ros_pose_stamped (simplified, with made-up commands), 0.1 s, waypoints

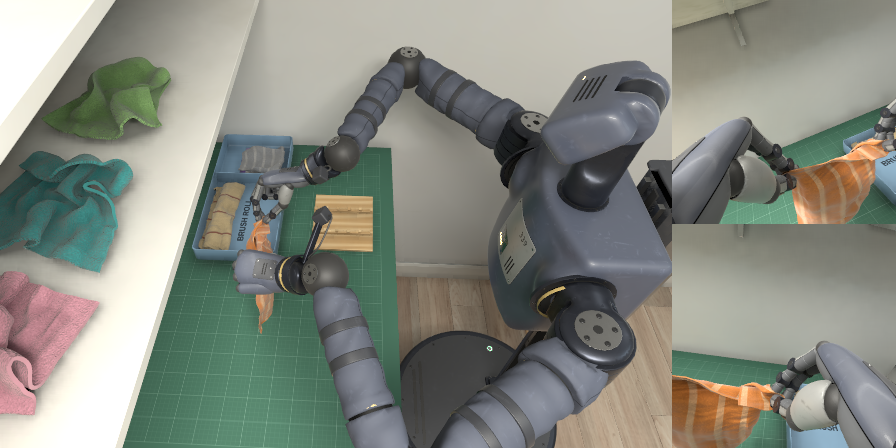R 614 -111 1042, 34 42 -84, 93 -26 25, 0, tips 18 42 123, 23 56 125, 7 53 125, -10 43 56, -22 42 51. L 605 49 1077, 23 -41 -88, -97 2 -26, 0, tips 13 -39 125, 24 -47 124, 7 -50 126, -10 -43 56, -22 -42 51. Base. Camera 425 547 1840, 3 -63 -78, -100 -5 0
right_pose: {position: {x: 0.6138, y: -0.1105, z: 1.0418}, orientation: {x: -0.744, y: -0.607, z: -0.274, w: 0.056}}
right_gripper: {position: 0.0000}
right_thumb: {thumb_x: 0.0177, thumb_y: 0.0418, thumb_z: 0.1231}
right_index: {index_x: 0.0232, index_y: 0.0559, index_z: 0.1250}
right_middle: {middle_x: 0.0066, middle_y: 0.0532, middle_z: 0.1247}
right_ring: {ring_x: -0.0100, ring_y: 0.0431, ring_z: 0.0558}
right_little: {little_x: -0.0219, little_y: 0.0420, little_z: 0.0507}
left_pose: {position: {x: 0.6050, y: 0.0495, z: 1.0768}, orientation: {x: 0.659, y: -0.712, z: 0.236, w: 0.057}}
left_gripper: {position: 0.0000}
left_thumb: {thumb_x: 0.0134, thumb_y: -0.0391, thumb_z: 0.1252}
left_index: {index_x: 0.0240, index_y: -0.0468, index_z: 0.1244}
left_middle: {middle_x: 0.0074, middle_y: -0.0499, middle_z: 0.1259}
left_ring: {ring_x: -0.0100, ring_y: -0.0427, ring_z: 0.0560}
left_little: {little_x: -0.0218, little_y: -0.0417, little_z: 0.0511}
base: {forward: 0.0000, left: 0.0000, turn_left: 0.000}

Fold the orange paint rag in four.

right_pose: {position: {x: 0.6140, y: -0.1002, z: 1.0313}, orientation: {x: -0.743, y: -0.607, z: -0.276, w: 0.061}}
right_gripper: {position: 0.0002}
right_thumb: {thumb_x: 0.0161, thumb_y: 0.0507, thumb_z: 0.1200}
right_index: {index_x: 0.0222, index_y: 0.0510, index_z: 0.1230}
right_middle: {middle_x: 0.0060, middle_y: 0.0504, middle_z: 0.1231}
right_ring: {ring_x: -0.0101, ring_y: 0.0433, ring_z: 0.0557}
right_little: {little_x: -0.0214, little_y: 0.0417, little_z: 0.0509}
left_pose: {position: {x: 0.6049, y: 0.0531, z: 1.0907}, orientation: {x: 0.638, y: -0.742, z: 0.201, w: 0.032}}
left_thumb: {thumb_x: 0.0167, thumb_y: -0.0569, thumb_z: 0.1190}
left_index: {index_x: 0.0216, index_y: -0.0409, index_z: 0.1216}
left_middle: {middle_x: 0.0059, middle_y: -0.0431, middle_z: 0.1220}
left_ring: {ring_x: -0.0102, ring_y: -0.0430, ring_z: 0.0559}
left_little: {little_x: -0.0214, little_y: -0.0417, little_z: 0.0510}
